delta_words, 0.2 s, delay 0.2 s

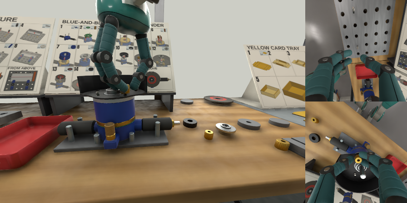R -47 22 210, -4 100 -3, -75 -4 -66, 14, tips 0 -14 146, 12 15 146, -12 19 146. L -479 -45 132, 0 100 0, 7 0 100, 19, tips 0 19 145, 12 -18 146, -12 -18 147. Base. Head -6 16. Camera 149, 0 27 96, 100 0 0

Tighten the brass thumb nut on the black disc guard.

R left 3 up 14 tipaway 1 tipright 2 open 2t500497500i500501500m500499501 L open 1t500501500i500499500m500500500 B500500500
